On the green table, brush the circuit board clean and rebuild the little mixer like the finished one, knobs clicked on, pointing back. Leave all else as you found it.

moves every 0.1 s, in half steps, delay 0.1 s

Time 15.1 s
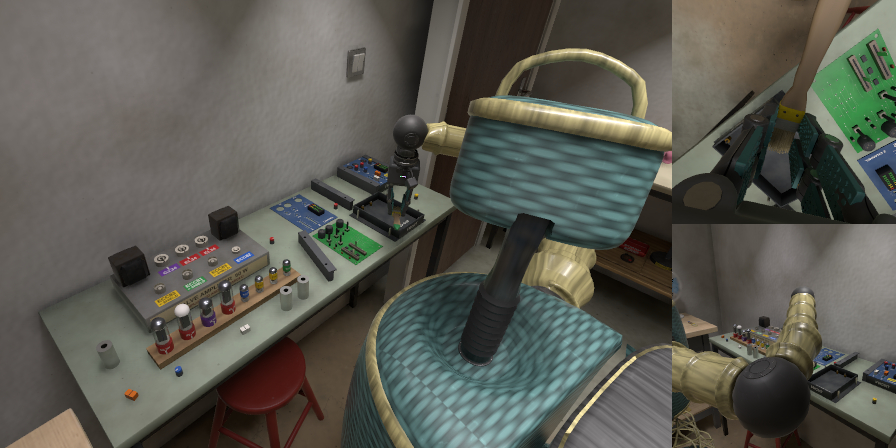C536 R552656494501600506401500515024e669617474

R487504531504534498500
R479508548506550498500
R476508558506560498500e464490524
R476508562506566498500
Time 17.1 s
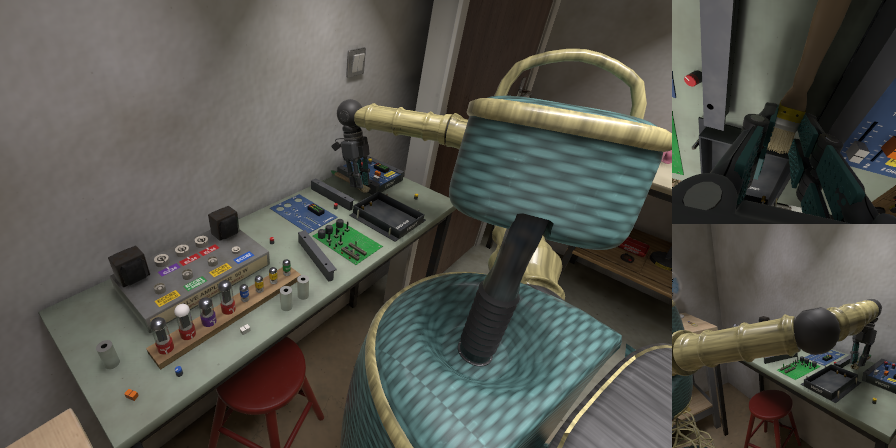C536 R529673554520596481570499572024e615608496

R499536498
R498516496
R499504498
hold
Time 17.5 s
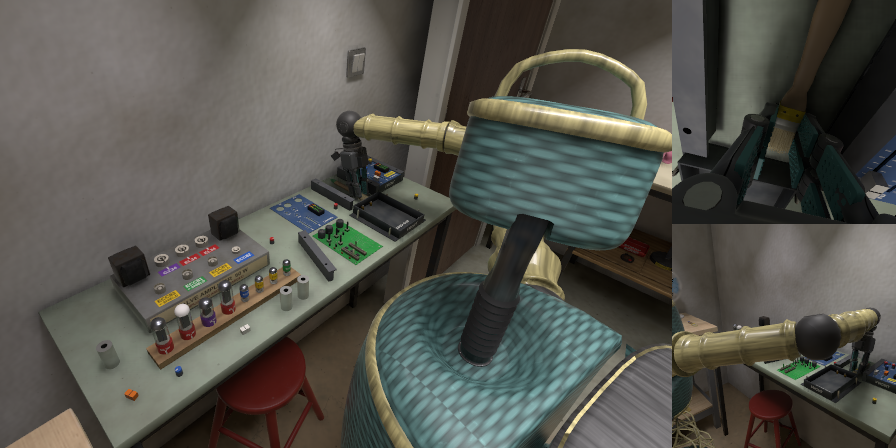C536 R529680554520596481569499572024e616612496

hold
R499498498500500500510
hold
hold
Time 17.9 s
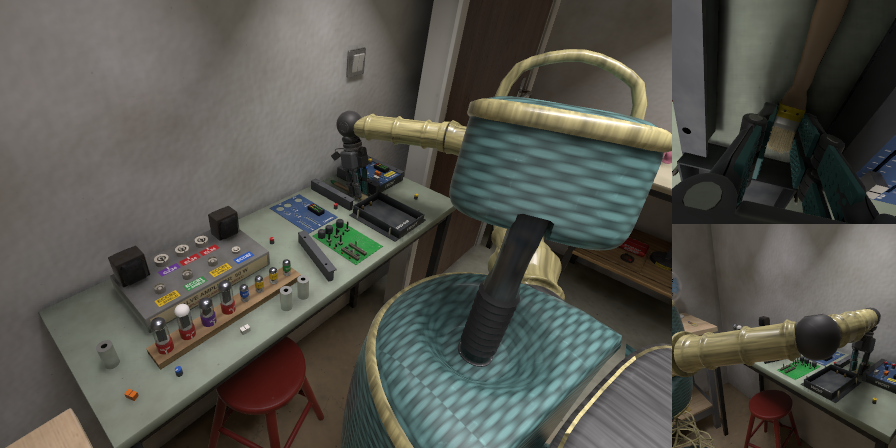C536 R529680554520596481569500572033e616612496

hold
R499496498
R499474498
R498452494501500502506
R493444477508500510500
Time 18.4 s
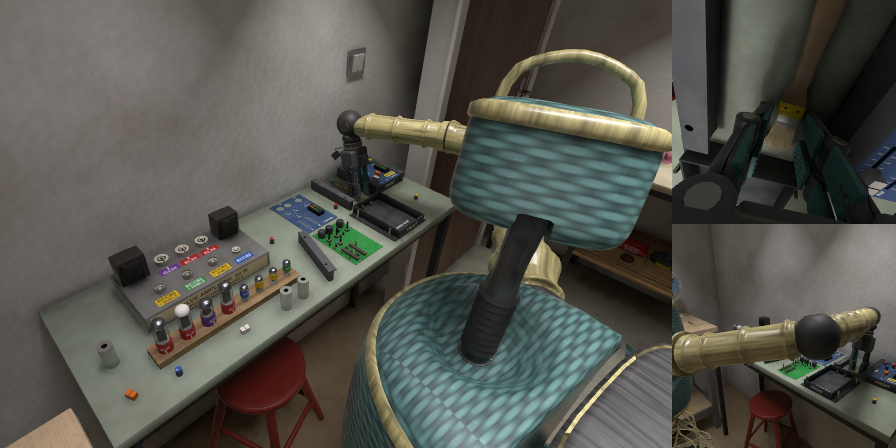C536 R529678554520596481569500572034e616611496

R486452460518500516511
R482468447523500523500
R479484439523500525509
R478496433523500525500
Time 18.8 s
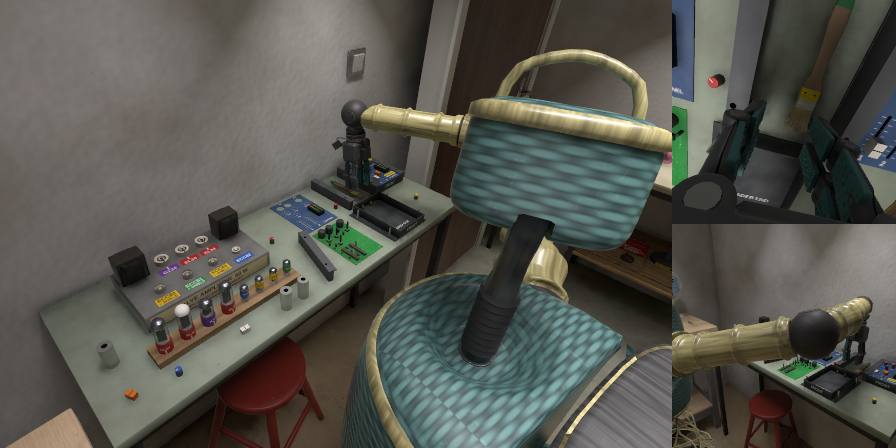C536 R526668547509599493569499572048e626607493

R476496428522500526512
R472498418522500526500
R469496411521500524508e553516482
R469498405517500521500e540514486
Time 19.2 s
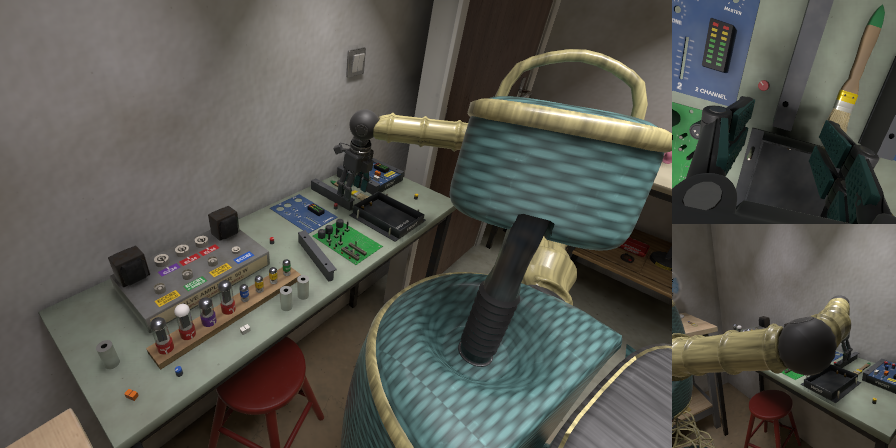C536 R521668531491599510570499572069e641609488

R469498405513500516500e527510491
R471498410509500511500e511500495
R473500416506500508500e499492498
R478500433e492492501
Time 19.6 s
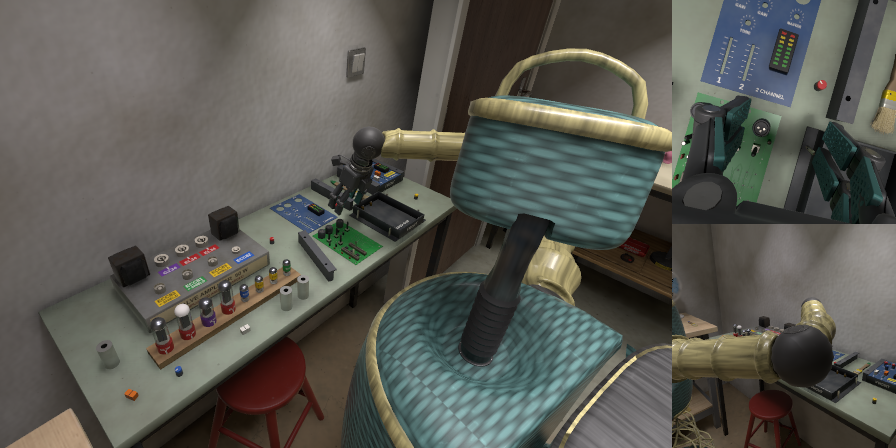C536 R515667511479595522570499572076e647610486

R485498454
R492500475
hold
R499500498
